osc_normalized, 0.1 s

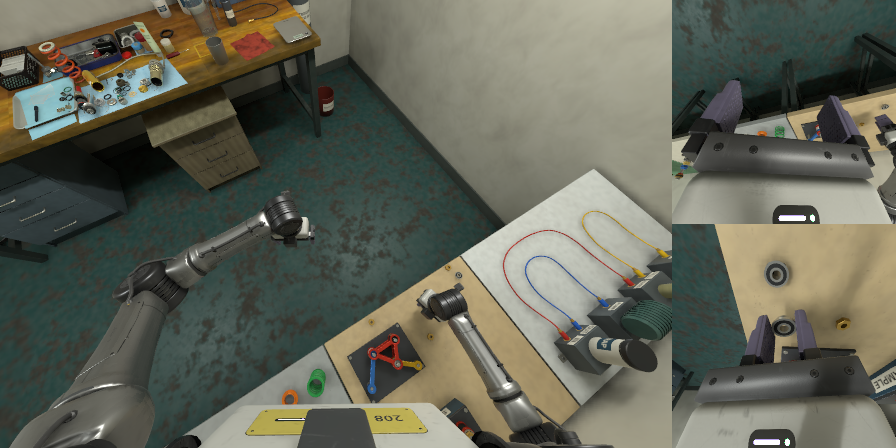R 234 -326 65, 0 0 -100, -72 -69 0, 28. L 432 121 266, 0 0 -100, 0 -100 0, 94. Base. Camera 216 -1 927, 37 0 -93, -1 -100 0

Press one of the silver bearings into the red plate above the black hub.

[-0.108, 0.119, 0.049, 0.000, 0.000, 0.000, 0.55, 0.000, 0.000, 0.000, 0.000, 0.000, 0.000, -1.00, 0.000, 0.000, 0.000]
